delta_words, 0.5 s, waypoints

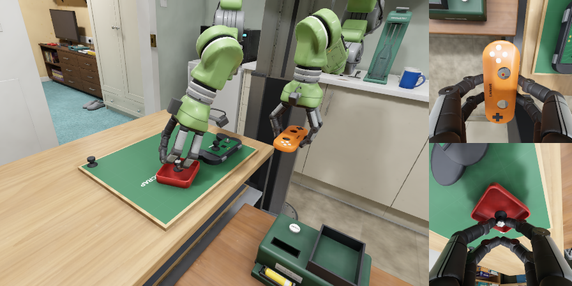R -79 288 449, -37 91 -17, 43 1 -90, 12, tips 18 -14 146, 18 15 145, -18 5 143, -18 -6 143. L 225 267 563, 0 100 0, -82 0 57, 49, tips 18 32 146, 18 -33 146, -18 -33 146, -18 33 146. Base. Camera 346, 3 47 88, 100 -6 0

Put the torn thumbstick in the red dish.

R left 1 down 13 away 2 tipaway 0 close 12t500513495i500481492m500490496r500509495 L right 0 cw 1 close 15t500471490i500542483m500542482r500458483 B500500500
